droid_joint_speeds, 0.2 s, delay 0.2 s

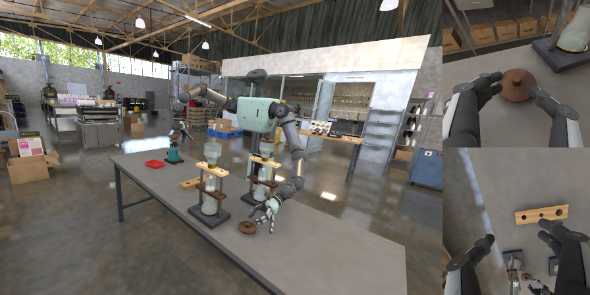R joints 115 21 -130 68 -69 33 -39, 654 -238 332, -1 1 -100, -99 10 1, 76, tips 0 -47 145, 23 46 146, 0 46 147, -23 101 131. L joints 5 31 6 67 -39 -1 101, 639 414 52, 81 -31 -49, -40 -91 -9, 47, tips 0 33 145, 23 -31 147, 0 -31 146, -23 -102 129. Torso joints 825. Base. Camera 1399 808 640, -73 -63 -25, -67 74 7

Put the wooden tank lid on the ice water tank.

[0.00, 0.00, 0.00, 0.00, 0.00, 0.00, 0.00, 0.39, 0.000, 0.000, 0.000, 0.000, 0.000, 0.000, 0.000, 0.000, 0.000, 0.000, 0.000, 0.000, 0.33, -0.05, -0.18, -0.45, -0.03, 0.09, -0.11, 0.69, 0.000, 0.012, 0.000, 0.000, -0.008, 0.000, 0.000, -0.010, 0.000, 0.000, 0.000, 0.000, 0.000, 0.000, 0.000, 0.00]
